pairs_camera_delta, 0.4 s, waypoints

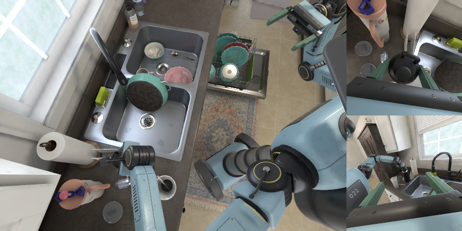R 355 -264 570, -86 50 -7, -50 -81 30, 110. L -200 169 684, -50 23 83, 9 -95 31, 73. Camera 1833, -3 -32 -95

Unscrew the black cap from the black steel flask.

R: position x=-1 y=+0 z=+2 | L: position x=+1 y=-8 z=-14 rotation rx=+0.1 ry=+0.1 rz=-0.1 grip=-10
